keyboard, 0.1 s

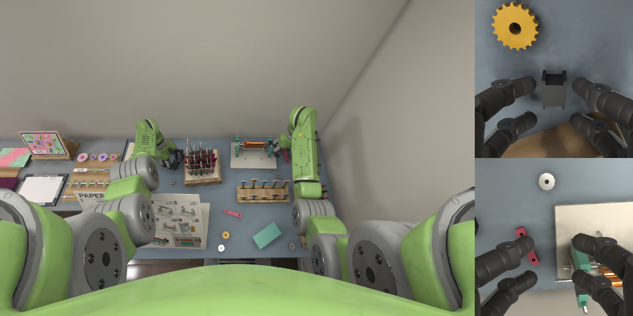R 204 754 429, -4 100 7, -100 -4 3, 32, tips 18 -24 147, 18 24 147, -18 24 146, -18 -24 146. L -303 871 436, 19 98 -9, 42 0 91, 31, tips 18 23 146, 18 -23 146, -18 -23 146, -18 23 146. Base. Head 0 62. Camera 895, 0 88 47, 100 0 0

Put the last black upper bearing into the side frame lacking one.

L> x18 thumb 0 -5 0 index 0 5 0
